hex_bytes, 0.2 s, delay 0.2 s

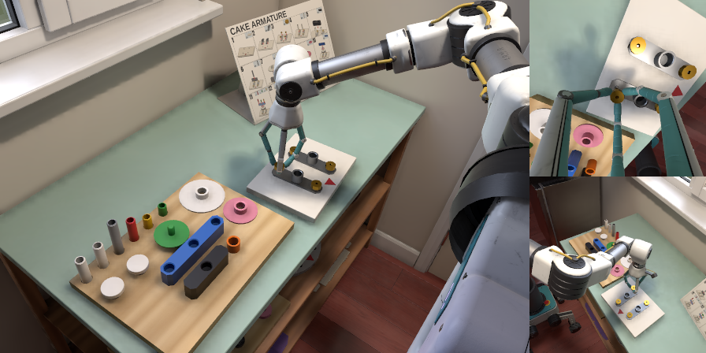R 91 768 860, 0 100 0, 81 0 -59, 23, tips 0 -19 198, 14 8 199, -16 9 199. Base. Camera 830, 5 69 73, 100 -7 0

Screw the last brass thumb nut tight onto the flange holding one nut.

8167F581E800800800F40800800800800800800800800800800800800
